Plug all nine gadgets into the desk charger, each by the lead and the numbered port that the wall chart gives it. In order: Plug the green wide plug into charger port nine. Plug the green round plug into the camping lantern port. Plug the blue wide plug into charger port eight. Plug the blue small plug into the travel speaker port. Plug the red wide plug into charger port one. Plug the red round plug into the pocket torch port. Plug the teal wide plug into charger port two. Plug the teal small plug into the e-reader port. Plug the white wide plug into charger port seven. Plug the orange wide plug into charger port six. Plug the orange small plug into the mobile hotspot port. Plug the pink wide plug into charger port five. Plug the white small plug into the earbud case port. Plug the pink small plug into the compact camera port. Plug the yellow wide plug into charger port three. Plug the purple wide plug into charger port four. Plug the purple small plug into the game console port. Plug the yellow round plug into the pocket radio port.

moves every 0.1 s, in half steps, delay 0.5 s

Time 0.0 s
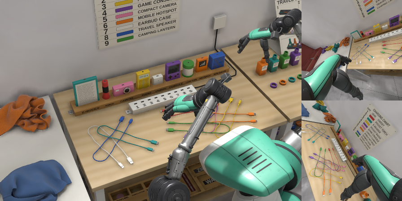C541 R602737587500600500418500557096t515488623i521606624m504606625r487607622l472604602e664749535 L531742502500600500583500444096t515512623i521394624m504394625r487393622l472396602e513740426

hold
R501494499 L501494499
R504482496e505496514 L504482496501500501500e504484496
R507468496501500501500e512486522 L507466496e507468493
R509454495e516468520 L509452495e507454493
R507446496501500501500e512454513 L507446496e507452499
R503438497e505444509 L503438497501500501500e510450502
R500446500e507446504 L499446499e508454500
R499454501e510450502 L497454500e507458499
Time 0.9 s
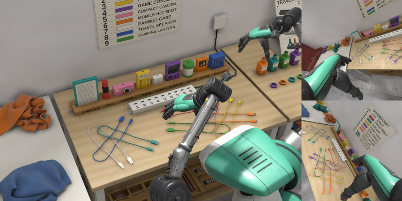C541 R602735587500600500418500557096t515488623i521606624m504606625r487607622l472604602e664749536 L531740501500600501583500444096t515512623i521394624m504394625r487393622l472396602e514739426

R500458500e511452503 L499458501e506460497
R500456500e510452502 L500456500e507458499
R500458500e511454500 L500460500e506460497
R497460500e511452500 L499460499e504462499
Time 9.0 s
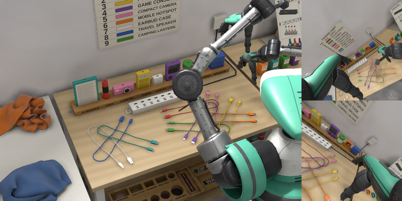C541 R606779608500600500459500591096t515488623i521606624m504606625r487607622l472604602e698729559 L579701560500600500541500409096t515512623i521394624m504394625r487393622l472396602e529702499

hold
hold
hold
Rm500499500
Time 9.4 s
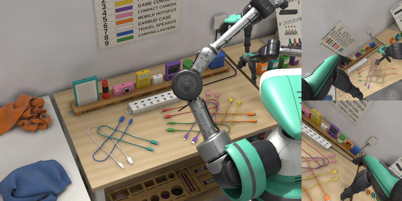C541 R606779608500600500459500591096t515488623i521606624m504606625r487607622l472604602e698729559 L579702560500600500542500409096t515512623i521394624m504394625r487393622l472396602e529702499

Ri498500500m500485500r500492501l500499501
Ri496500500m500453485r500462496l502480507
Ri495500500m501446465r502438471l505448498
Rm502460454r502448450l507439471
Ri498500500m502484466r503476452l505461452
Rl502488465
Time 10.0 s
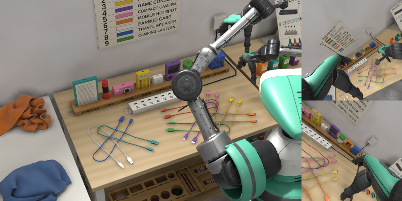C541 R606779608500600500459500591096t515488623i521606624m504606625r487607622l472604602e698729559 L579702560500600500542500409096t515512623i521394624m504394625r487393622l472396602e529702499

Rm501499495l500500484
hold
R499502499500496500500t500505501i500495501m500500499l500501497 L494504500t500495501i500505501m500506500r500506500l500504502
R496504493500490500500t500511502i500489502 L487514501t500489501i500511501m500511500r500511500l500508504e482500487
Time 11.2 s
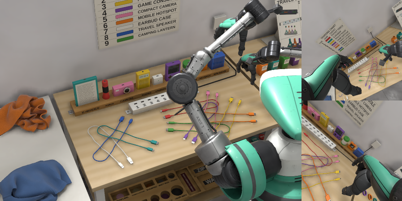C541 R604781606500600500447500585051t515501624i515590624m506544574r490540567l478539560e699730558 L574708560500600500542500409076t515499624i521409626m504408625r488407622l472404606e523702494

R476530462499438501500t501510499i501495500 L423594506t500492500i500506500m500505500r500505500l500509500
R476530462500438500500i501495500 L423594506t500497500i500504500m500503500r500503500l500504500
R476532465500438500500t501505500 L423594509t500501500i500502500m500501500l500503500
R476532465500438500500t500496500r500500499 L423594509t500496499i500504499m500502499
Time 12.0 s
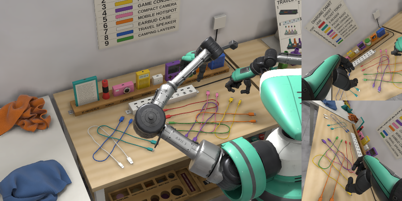C541 R595793592500600500401500517011t517528606i518565608m506544574r490540567l478539560e697737561 L543745564501600500541500409027t515474625i521433626m504433625r488432622l472430609e498723479

R479554468500460500500t500501500i500501500 L449562504t500501500
R485542478500472500500t500501500 L465542503501500501500
R493526487500484500500 L480522502
R497510494500492500500 L494508500
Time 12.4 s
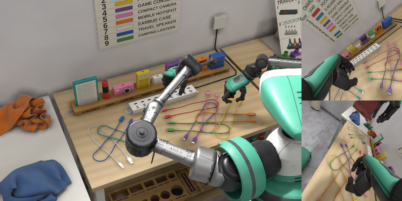C541 R589801584500600500403500474009t518529606i518561607m506544573r490541565l479539559e690743565 L527764565500600499541499409023t515472624i521435625m504434625r488433622l472431609e492734471

hold
hold
hold
R503508497
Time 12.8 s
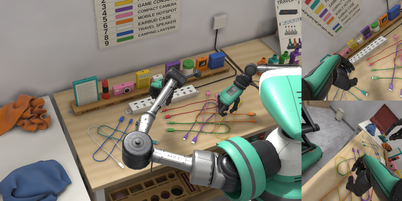C541 R585812578500600500415500447007t518531606i518562607m506544574r490540566l479539560e682748568 L516778567500600500541500409024t515472624i521434626m504433625r488433622l472431609e490740466

R504516496
R506526492
R505532490
R505540490500498500500
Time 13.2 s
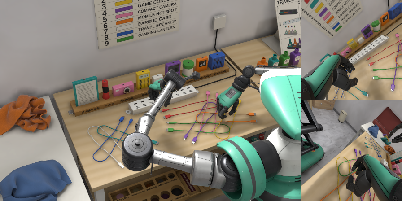C541 R585813577500600500417500444007t518531606i518563608m506544574r490540566l479539560e680749568 L515779567500600500541500409024t515472624i521434626m504433625r488433622l472431609e490740466

R503540492e497510500
R503534494
R501526499
R501518499
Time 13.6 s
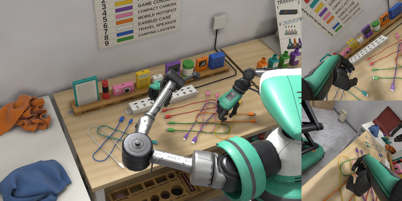C541 R585817576500600500417500444007t518531606i518563608m506544574r490540566l479539560e681750568 L516779567500600500541500409024t515472624i521434626m504433625r488433622l472431609e490740466

R500510500
hold
hold
hold
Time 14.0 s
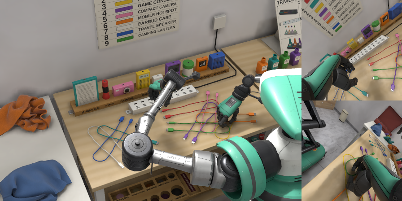C541 R586824575500600500418500443007t518531606i518563608m506544574r490540566l479539560e681753568 L516779567500600500541500409024t515472624i521434626m504433625r488433622l472431609e490740466

R500502500t500505500i500495500
R500506500
Ri501495500
Ri501495500
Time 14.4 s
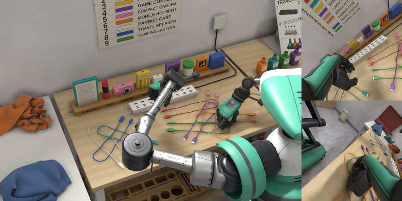C541 R586826575500600500418500443007t518531606i518563608m506544574r490540566l479539560e680754568 L516779567500600500541500409024t515472624i521434626m504433625r488433622l472431609e490740466

hold
Rt500503499i500496500
Ri500496500
Rt500503500i500496500
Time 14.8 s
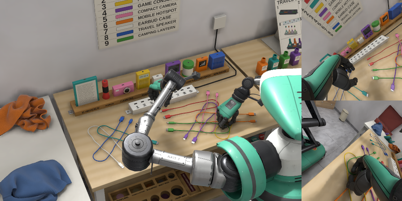C541 R586827575500600500418500443003t518534607i518559608m506544574r490540566l479539560e680754568 L516779567500600500541500409024t515472624i521434626m504433625r488433622l472431609e490740466

Rt500503500i500496500
Rt500504500i500496500
Rt500505499i501496499
Rt500505499
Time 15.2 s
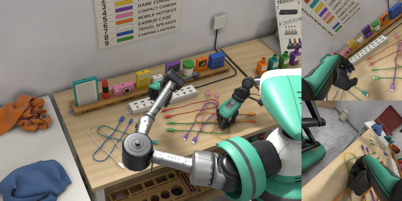C541 R586827575500600500418500443000t517536606i519554607m506544574r490540566l479539560e680754568 L516779567500600500541500409024t515472624i521434626m504433625r488433622l472431609e490740466

Rt501504498r500500499l500500499
Rt501508496i501493496m500500497r500500497l500500497
Rt501511494i501490494
R501502499t501513492i502489492m500500497r500500497l501500497
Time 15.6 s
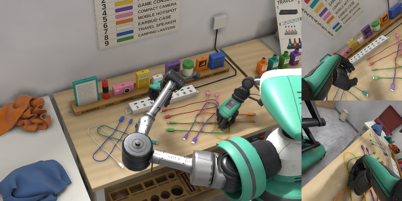C541 R586827575500600500418500443000t517537607i519551608m506544574r490540566l479539560e680754568 L516779567500600500541500409024t515472624i521434626m504433625r488433622l472431609e490740466

R501498499t501514492i502488492m500500497r500500497
R501490499m500500497l500500498
R500478500m500500497r500500497l500500498
R497462500t502514491i503488491m500500497l500500498
R496444498m500500497r499500497l500501498
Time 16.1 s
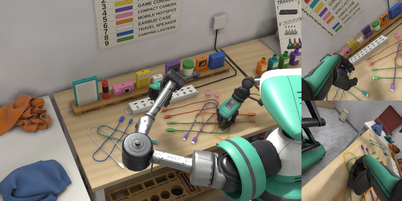C541 R586827575500600500418500443000t518538607i520550608m506544572r490540564l479539557e680754568 L516779567500600500541500409024t515472624i521434626m504433625r488433622l472431609e490740466

R493426498m500500497l500501498e501466501
R490410498m500500497r500501498l500501498e501460501
R487402498m500501498e494458503
R486398499r500501499l500501499e493460501 L500500500
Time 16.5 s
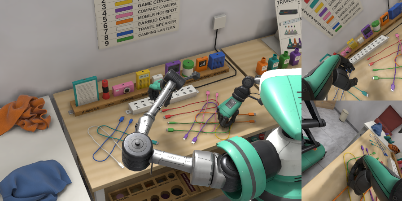C541 R586825575500600500418500443000t518538607i519550608m506544568r491540561l479539555e681754568 L516779567500600500541500409024t515472624i521434626m504433625r488433622l472431609e490740466

R484396501m500501499r499501499e487458501
R483400499r499501499
R482410498r500502499
R479416498
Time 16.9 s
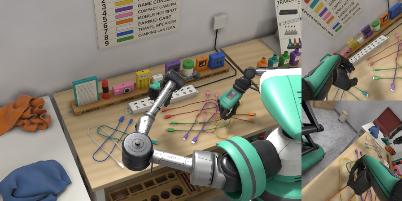C541 R585811575500600500418500443000t518538607i519550608m506544564r490540558l479540552e681748568 L516779567500600500541500409024t515472624i521434626m504433625r488433622l472431609e490740466

R479420498
R477424499e470468500
R476424498e469466499
R476426498e468464497
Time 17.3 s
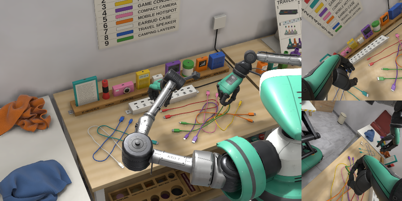C541 R582790575500600500418500443000t518538607i519550608m506545563r490542556l478541551e680740568 L516779567500600500541500409024t515472624i521434626m504433625r488433622l472431609e490740466

R479424498e469466496
R482420498e469466496
R485412498e471466492
R490408498e471460489
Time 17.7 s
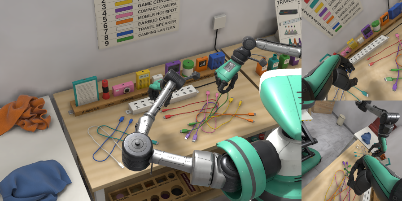C541 R577774575500600500418500443000t518538607i519550608m506545563r490543556l478541551e675734568 L516779567500600500541500409024t515472624i521434626m504433625r488433622l472431609e490740466

R494406500
R497412500
R499428499
R501450499
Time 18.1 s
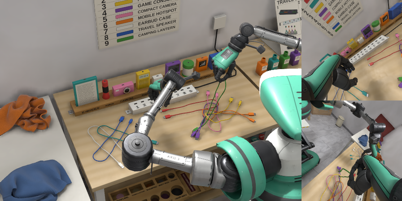C541 R573758574500600500418500443000t518538607i519550608m506545563r490543556l478541551e668727567 L516779567500600500541500409024t515472624i521434626m504433625r488433622l472431609e490740466

R501470499
R500486500
hold
hold
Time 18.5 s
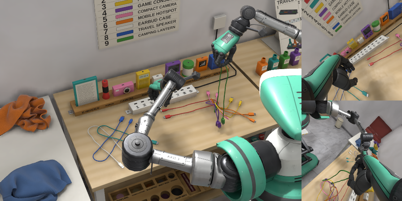C541 R571740575500600500418500443000t518538607i519550608m506545563r490543556l478541551e663719565 L516779567500600500541500409024t515472624i521434626m504433625r488433622l472431609e490740466

hold
hold
hold
hold
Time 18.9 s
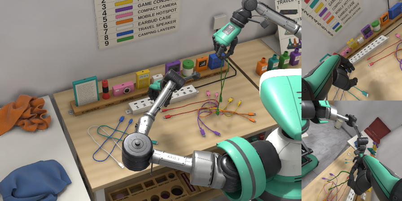C541 R571733574500600500418500443000t518538607i519550608m506545563r490543556l478541551e660717564 L516779567500600500541500409024t515472624i521434626m504433625r488433622l472431609e490740466

hold
hold
hold
hold
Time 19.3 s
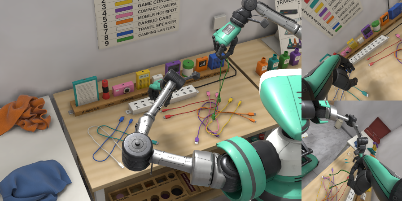C541 R571733574500600500418500443000t518538607i519550608m506545563r490543556l478541551e660717564 L516779567500600500541500409024t515472624i521434626m504433625r488433622l472431609e490740466

hold
hold
hold
hold
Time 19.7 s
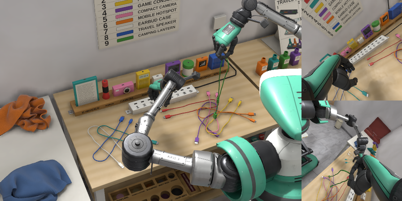C541 R571733574500600500418500443000t518538607i519550608m506545563r490543556l478541551e660717564 L516779567500600500541500409024t515472624i521434626m504433625r488433622l472431609e490740466

hold
hold
hold
hold
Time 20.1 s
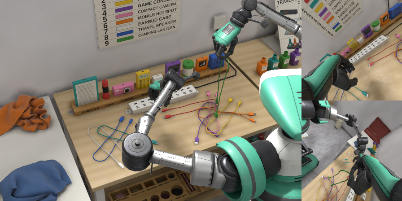C541 R571733574500600500418500443000t518538607i519550608m506545563r490543556l478541551e660717564 L516779567500600500541500409024t515472624i521434626m504433625r488433622l472431609e490740466

hold
hold
hold
hold
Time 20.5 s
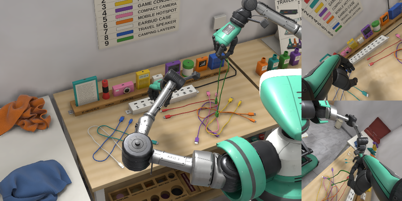C541 R571733574500600500418500443000t518538607i519550608m506545563r490543556l478541551e660717564 L516779567500600500541500409024t515472624i521434626m504433625r488433622l472431609e490740466

hold
hold
hold
hold
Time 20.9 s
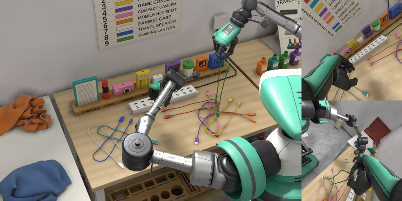C541 R571733574500600500418500443000t518538607i519550608m506545563r490543556l478541551e660717564 L516779567500600500541500409024t515472624i521434626m504433625r488433622l472431609e490740466

hold
hold
hold
B502504500
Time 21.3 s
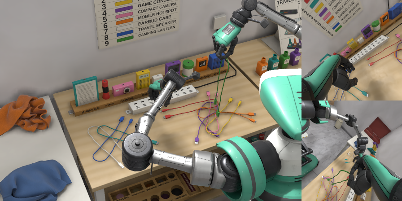C541 R571733574500600500418500443000t518538607i519550608m506545563r490543556l478541551e660717564 L516779567500600500541500409024t515472624i521434626m504433625r488433622l472431609e490740466

B507514499
B513526499
B519538498
B523548498
B527555497
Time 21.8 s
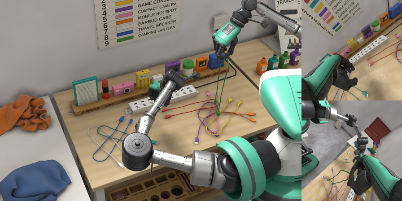C541 R571733574500600500418500443000t518538607i519550608m506545563r490543556l478541551e660717564 L516779567500600500541500409024t515472624i521434626m504433625r488433622l472431609e490740466

B529558498
B529559497
B527557497
B525551498
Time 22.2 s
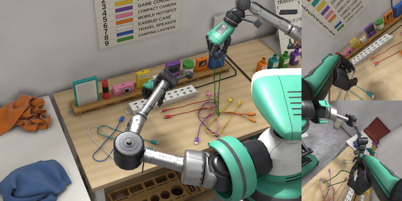C541 R562732575499600500418500443000t518538607i519550608m506545563r490543556l478541551e650717564 L506778567499600500541500409024t515472624i521434626m504433625r488433622l472431609e480740467

B521542499
R507498499 B515531499
B509518499
hold
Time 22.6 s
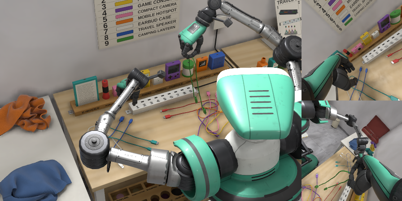C541 R536733576500600500417500444000t518538607i519550608m506545563r490543556l478541551e625717565 L480779569500600500540500409024t515472624i521434626m504433625r488433622l472431609e454740468

hold
hold
hold
hold
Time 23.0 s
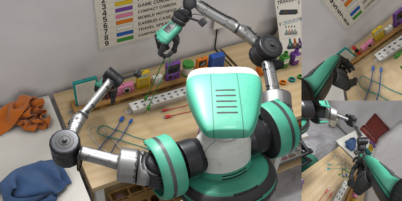C541 R516733577501600500417501444000t518538607i519550608m506545563r490543556l478541551e606717565 L460779570500600500540500408024t515472624i521434626m504433625r488433622l472431609e435740470

hold
hold
hold
hold
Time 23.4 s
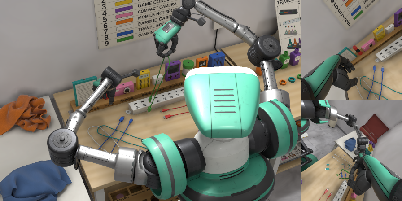C541 R516732577500600500417500445000t518538607i519550608m506545563r490543556l478541551e604717565 L460778571500600500540500408024t515472624i521434626m504433625r488433622l472431609e433740470

R509502492
R521506481
R541512468
R557516455
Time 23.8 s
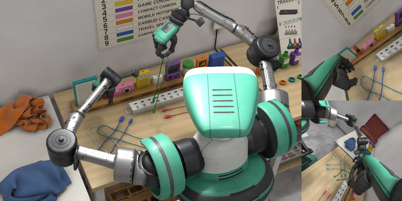C541 R515733577500600500417500445000t518538607i519550608m506545563r490543556l478541551e604717565 L459779571500600500540500408024t515472624i521434626m504433625r488433622l472431609e433740470

R570524446e587514493
R573532440
R558542448
R538554465
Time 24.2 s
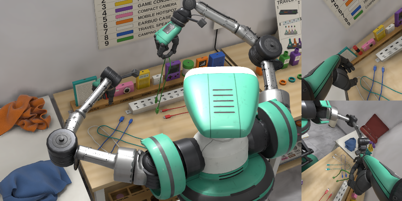C541 R517733576500600500417500445000t518538607i519550608m506545563r490543556l478541551e607717566 L460779571500600500540500408024t515472624i521434626m504433625r488433622l472431609e433740470

R509570486
R486578499e505524506
R467578512e484520512
R457572515500498500500e471518516
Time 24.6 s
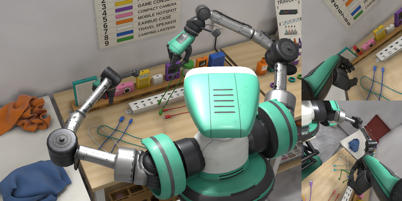C541 R530738566500600501417500445000t518538607i519550608m506545563r490543556l478541551e624721565 L460779571500600500540500408024t515472624i521434626m504433625r488433622l472431609e433740470

R445566521e457518518
R437560523 L500498500
R431554526
R427556527
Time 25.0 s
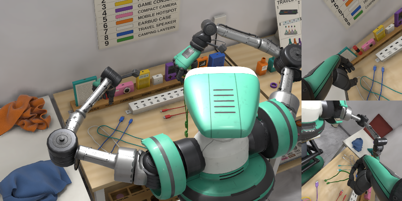C541 R533751561500600500417500445000t518538607i519550608m506545563r490543556l478541551e630727564 L460779571500600500540500408024t515472624i521434626m504433625r488433622l472431609e433740470

R425560528
R424564530 L500500500
R425568528e428524504
R427576527e426528500
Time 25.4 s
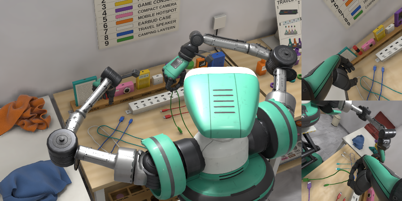C541 R523765565500600500417500444000t518538607i519550608m506545563r490543556l478541551e622730568 L460779571500600500540500408024t515472624i521434626m504433625r488433622l472431609e433741470

R433582524e429538497 L500498500
R440588523e432546495
R448590521e441548492
R457588518e447546490
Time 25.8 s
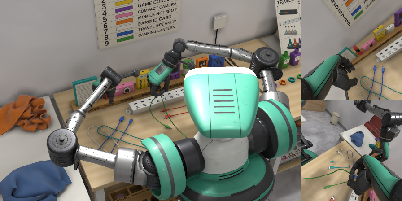C541 R508778571501600500417500444000t518538607i519550608m506545563r490543556l478541551e607735571 L460779571500600500540500408024t515472624i521434626m504433625r488433622l472431609e433741470

R466584513e455544487
R471578510e462542486
R480568508e468538486
R484558506e475532488
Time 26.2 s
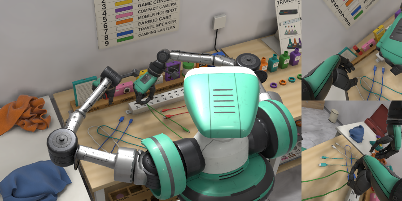C541 R494794576501600500417500444000t518538607i519550608m506545563r490543556l478541551e592742570 L460779571500600500540500408024t515472624i521434626m504433625r488433622l472431609e433740470

R488538505
R494526503
R497510500
R500504500
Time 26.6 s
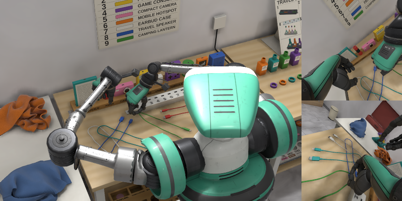C541 R487811579500600500417500444000t518538607i519550608m506545563r490543556l478541551e582752568 L460778571500600500540500408024t515472624i521434626m504433625r488433622l472431609e433740470

hold
hold
R500498500
hold
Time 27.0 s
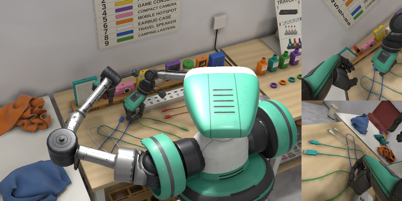C541 R484821580500600500417500444000t518538607i519550608m506545563r490543556l478541551e578757566 L460779571500600500540500408024t515472624i521434626m504433625r488433622l472431609e433740470

hold
R499496499
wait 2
R500500500
hold
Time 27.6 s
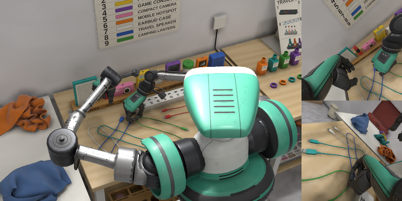C541 R484821580500600500417500444000t518538607i519550608m506545563r490543556l478541551e578757566 L460778571500600500540500408024t515472624i521434626m504433625r488433622l472431609e433740470

Rt501511494i502491494m500500501r500500501
Rt500497505i499507505m500500502r500499502l500499501
Rt497479511i496526511m500499506r500499505l501498506
Rt497470511i496535511m500499506r500498505l500498505
Ri497528506m500500506l500499503
